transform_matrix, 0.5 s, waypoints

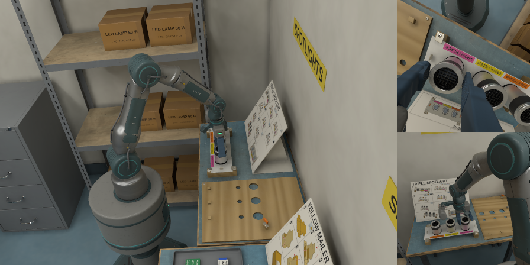R 450 171 93, 0 -1 -100, -10 100 -1, 67. Base. Camera 389 -1159 1183, -2 80 -60, 99 -5 -10
matrix: -0.995 -0.098 0.001 0.450 -0.098 0.995 -0.005 0.171 -0.001 -0.005 -1.000 0.093; gripper: 0.067
base: 0.000 0.000 0.000

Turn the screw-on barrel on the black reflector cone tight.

matrix: -0.356 -0.934 -0.003 0.422 -0.934 0.356 0.002 0.150 -0.001 0.003 -1.000 0.094
